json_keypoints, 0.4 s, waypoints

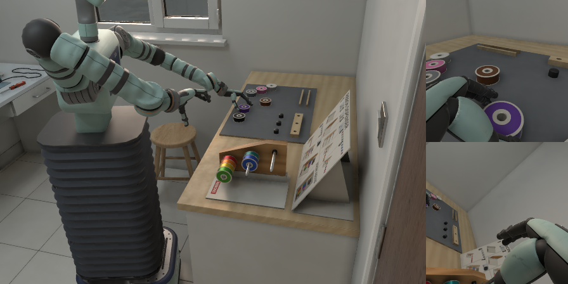R 397 -302 340, 35 36 -87, 61 61 50, 81, tips 13 -10 103, 18 89 104, 3 90 105. L 578 360 28, 42 -54 -73, -79 -61 0, 58, tips 13 -10 105, 18 -87 105, 3 -74 106. Base. Camera 476 -1402 875, -3 86 -51, 100 0 -5
{"right": {"points": [355.1, -345.1, 443.4, 366.6, -333.2, 314.4, 428.3, -271.8, 364.8], "thumb": [12.7, -10.4, 103.3], "index": [17.8, 89.0, 104.3], "middle": [3.4, 89.7, 105.3]}, "left": {"points": [527.5, 425.1, 114.7, 547.1, 335.9, 27.7, 608.9, 383.7, 27.6], "thumb": [13.2, -9.7, 104.5], "index": [18.1, -86.9, 105.0], "middle": [3.4, -74.1, 105.6]}, "base": [0.0, 0.0, 0.000]}

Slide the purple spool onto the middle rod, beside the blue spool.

{"right": {"points": [354.9, -345.1, 443.5, 366.4, -333.0, 314.4, 428.2, -271.7, 364.9], "thumb": [12.6, -10.3, 103.3], "middle": [3.4, 89.6, 105.3]}, "left": {"points": [527.6, 424.4, 122.9, 553.5, 340.3, 35.6, 602.4, 378.3, 35.5], "thumb": [13.5, -22.0, 103.5], "index": [17.0, -78.9, 107.2], "middle": [3.3, -70.2, 104.8]}, "base": [0.0, 0.1, 0.001]}
